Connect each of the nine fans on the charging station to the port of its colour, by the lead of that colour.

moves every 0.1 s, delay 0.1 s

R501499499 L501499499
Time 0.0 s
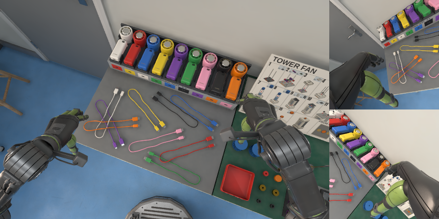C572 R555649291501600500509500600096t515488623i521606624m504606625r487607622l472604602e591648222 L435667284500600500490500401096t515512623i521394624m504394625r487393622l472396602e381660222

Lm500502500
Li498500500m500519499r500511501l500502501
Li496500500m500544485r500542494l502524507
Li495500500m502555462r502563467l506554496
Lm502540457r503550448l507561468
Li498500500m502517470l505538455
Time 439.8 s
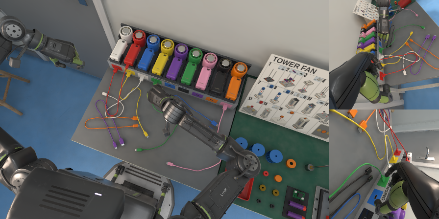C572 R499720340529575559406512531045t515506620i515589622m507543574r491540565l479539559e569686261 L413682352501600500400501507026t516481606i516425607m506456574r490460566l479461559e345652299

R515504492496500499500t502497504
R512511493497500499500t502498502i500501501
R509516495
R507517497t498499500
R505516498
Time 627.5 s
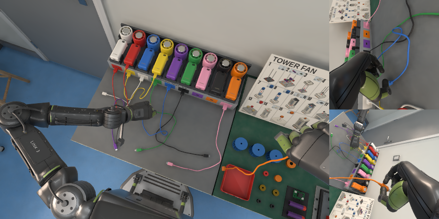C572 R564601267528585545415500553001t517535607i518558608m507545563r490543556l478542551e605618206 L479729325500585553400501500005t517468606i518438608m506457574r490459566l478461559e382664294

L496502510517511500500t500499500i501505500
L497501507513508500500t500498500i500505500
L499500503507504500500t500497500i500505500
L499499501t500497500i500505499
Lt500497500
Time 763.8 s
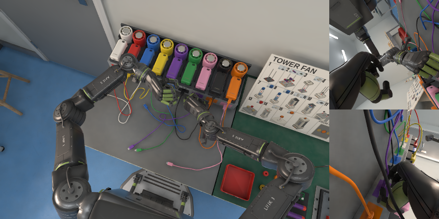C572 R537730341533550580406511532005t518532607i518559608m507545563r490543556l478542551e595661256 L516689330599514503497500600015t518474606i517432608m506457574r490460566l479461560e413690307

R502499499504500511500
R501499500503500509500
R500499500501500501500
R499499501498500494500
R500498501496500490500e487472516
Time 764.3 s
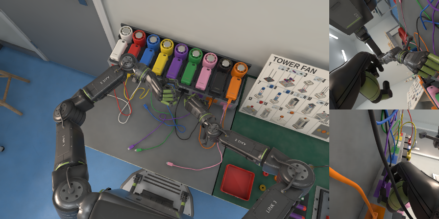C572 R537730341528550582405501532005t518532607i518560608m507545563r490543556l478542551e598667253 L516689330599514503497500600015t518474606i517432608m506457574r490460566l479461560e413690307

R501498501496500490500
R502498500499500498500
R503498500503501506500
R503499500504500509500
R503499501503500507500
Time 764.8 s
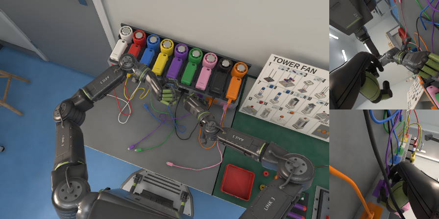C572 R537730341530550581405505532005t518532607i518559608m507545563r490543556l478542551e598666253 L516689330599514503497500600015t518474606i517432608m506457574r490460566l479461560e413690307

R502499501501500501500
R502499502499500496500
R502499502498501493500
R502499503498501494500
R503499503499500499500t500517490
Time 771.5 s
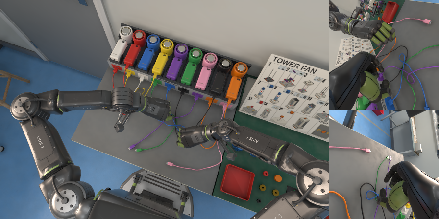C572 R522718289481592534416503445008t518530606i518564608m507543574r490540566l479539560e586620248 L498705316518591538410500543010t517471606i517435608m506457574r490460566l479461560e394663304

R495511464492472495500e499516513
R495514465494471496500e500520515
R495517466496471496500e500524516
R495518467497472496500e499527517
R495519469498473496500e496528518
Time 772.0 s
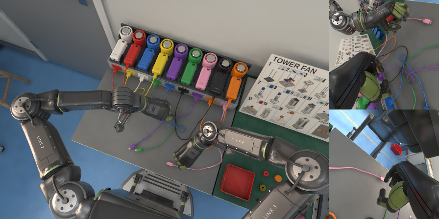C572 R519726270476596512457501410008t518530606i518564608m507543574r490540566l479539560e586631256 L498705316518591538410500543010t517471606i517435608m506457574r490460566l479461560e394663304

R496520477499479498500e493522516
R498519486499487499500e491515513
R500510493
R500502497
R500499499500500500500
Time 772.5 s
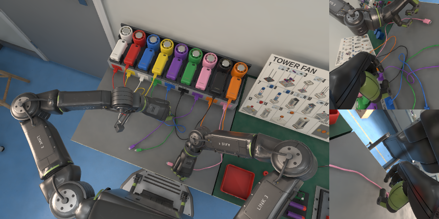C572 R518734263476597505478500402008t518530606i518564608m507543574r490540566l479539560e583638262 L498705316518591538410500543010t517471606i517435608m506457574r490460566l479461560e394663303

hold
R501500499
R502506499t500503499i500497498m500500499r500500499l500500499e504510501
R503511500t500501500i500499500m499500500r500500499e508518501
R503512500t500503499i500497499m500500499e506515501
R502510500t500500501i500500501m500500501r500500501
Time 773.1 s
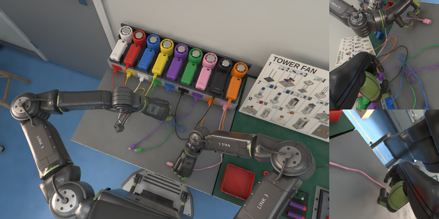C572 R519738263476597505478500402006t518532606i518562607m506543574r490540565l478539559e585643262 L498705316518591538410500543010t517471606i517435608m506457574r490460566l479461560e394663303

R501505499r500500501
Rt500503501i500497502
Rt500504501
Ri500497501
Rt500503500i500496501
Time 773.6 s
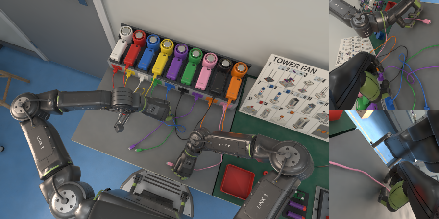C572 R519738262476597505478500402001t517536606i518560607m506543575r490540566l478539559e585644262 L498705315518591538410500543010t517471606i517435608m506457574r490460566l479461560e394663304

hold
Ri500496501
Rt500496500i500496501
hold
Ri500496501
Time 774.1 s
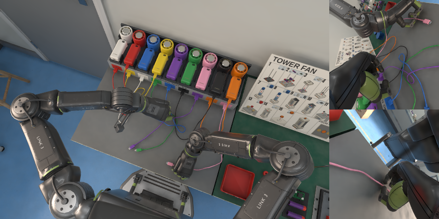C572 R519738262476597505478499402000t517535606i519557607m506543575r490540566l478539559e585644262 L498705315518591538410500543010t517471606i517435608m506457574r490460566l479461560e394663304

Rt500501500i500499500m500500499r500500499
Rt501506498i501497498m500500497r500500498l500500499
Rt501509496i501494497r500500497l501500497
R501502500m500500497r500500497
R501497500t501505498m500500497r500500497l501501497
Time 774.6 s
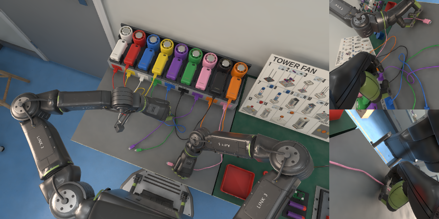C572 R519739263476597505478500402000t518539604i519553605m507543571r490540563l479539557e585644262 L498705316518591538410500543010t517471606i517435608m506457574r490460566l479461560e394663304

R501492500i501496499m500500497r500500497
R500487501m500500497r500500497l500500498
R501483502t500503499i500498500m500500497r500500497l500500498
R502481503t500502500i500499501m500500497l500500498
R502481503t500502499i500498500m500500497r500501498l500501498
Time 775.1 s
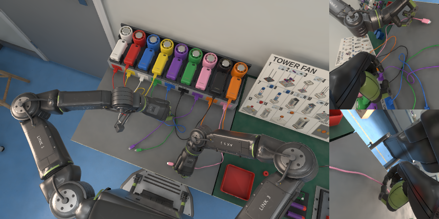C572 R520732264476597505478500402000t518539606i519553606m507543567r490540559l479540553e586639260 L498705316518591538410500543010t517471606i517435608m506457574r490460566l479461560e394663304

R502482503t500503499m500501498
R502484503r500501499l500501499
R501490501r499502499
Ri500497499
R500499499
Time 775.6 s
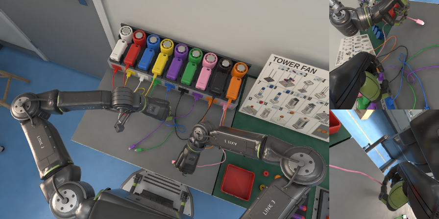C572 R520726266476597505478500402000t518539606i519553607m507544564r490542557l478541552e587636258 L498705316518591538410500543010t517471606i517435608m506457574r490460566l479461560e394663303

hold
hold
hold
hold
R501500499t500504498
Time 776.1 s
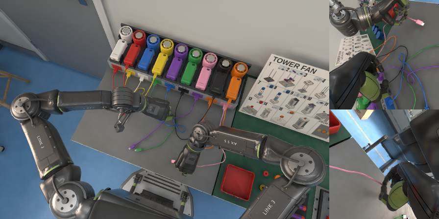C572 R520726266476597505478500402000t518539606i519553607m507544564r490542557l478541552e587636258 L498705316518591538410500543010t517471606i517435608m506457574r490460566l479461560e394663303

hold
hold
hold
R501496502502505503500
R501492505503511506500
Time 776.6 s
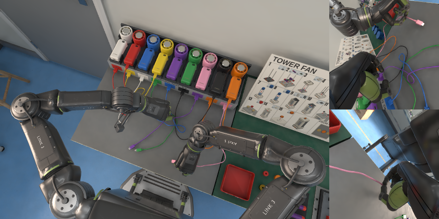C572 R520725266475597507475501403000t518539606i519553607m507544564r490542557l478541552e588636257 L498705316518591538410500543010t517471606i517435608m506457574r490460566l479461560e394663303

R501488508504517509500
R502486511506521511500
R502486513507522511500
R502487513508522511500
R501489514509523511500
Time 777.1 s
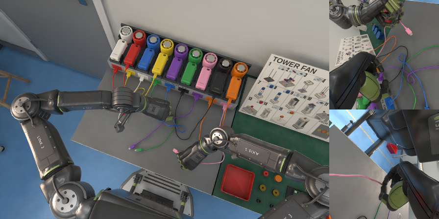C572 R520719273465590527444503417000t518539606i519553607m507544564r490542557l478541552e600638246 L498705315518591538410500543010t517471606i517435608m506457574r490460566l479461560e394663303

R501491515510523511500
R502493517511522510500
R502495517511522509500
R501496517511522508500
R500496517511521507500
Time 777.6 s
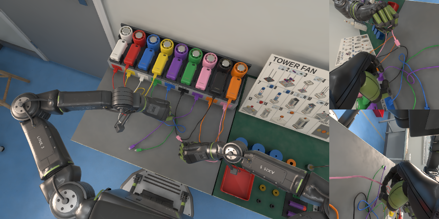C572 R521715285469573561412502453000t518539606i519553607m507544564r490542557l478541552e610642230 L498705315518591538410500543010t517471606i517435608m506457574r490460566l479461560e394663303

R500497514510516506500
R500498509507511504500
R500498504504506502500
hold
hold
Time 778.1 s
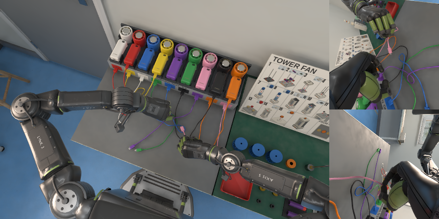C572 R522714290477564573405500470000t518539606i519553607m507544564r490542557l478541552e610641230 L498705316518591538410500543010t517471606i517435608m506457574r490460566l479461560e394663304

hold
hold
R499500499500500506500 L511502495497495500500
R500500499500500511500 L521505491495490501500
R503500499501500511500 L521505492495491502500
R503499499501500508500 L514502494497494501500
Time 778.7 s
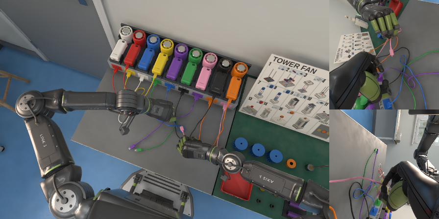C572 R521714290470561573405490470000t518539606i519553607m507544564r490542557l478541552e615656224 L504707313514593535406501535010t517471606i517435608m506457574r490460566l479461560e401663308

R500499499501500506500 L510502495498495501500
R498499499501499505500 L509502495498495501500
R499499499500499506500e503519490 L509502496497495501500
R500499500500500506500e501510496 L511503495498496501500e514508505
R500500500501500506500e501517492 L512503494498497501500e518539504
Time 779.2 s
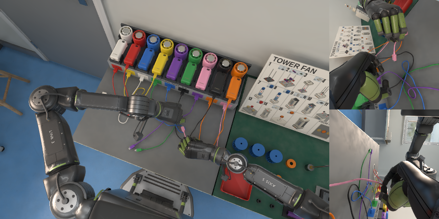C572 R521713290462557573407479469000t518539606i519553607m507544564r490542557l478541552e617666219 L510708311508595532403500525010t517471606i517435608m506457574r490460566l479461560e409665311

R500500499501500506500 L512503494498496501500e526569499
R500499499500500506500 L513504495496493501500e539584489
R500499499500500506500 L516505495495491501500e548578482
R500500499501500506500 L517506494496490501500e551561478
R500500499501500505500 L516507491496491502500e545544478
